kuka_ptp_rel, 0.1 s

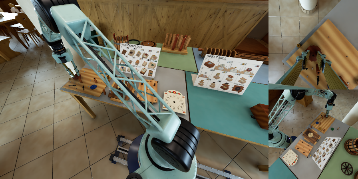R joints -20 56 64 0 60 29, 960 344 62, 0 0 -100, -16 -99 0, 34. Torso joints 36. Base. Head -30 50. Camera 47 172 671, 55 -32 -77, -50 -87 0

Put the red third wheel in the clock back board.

PTP_REL {A1 0.00, A2 0.04, A3 0.02, A4 0.00, A5 -0.06, A6 0.00}
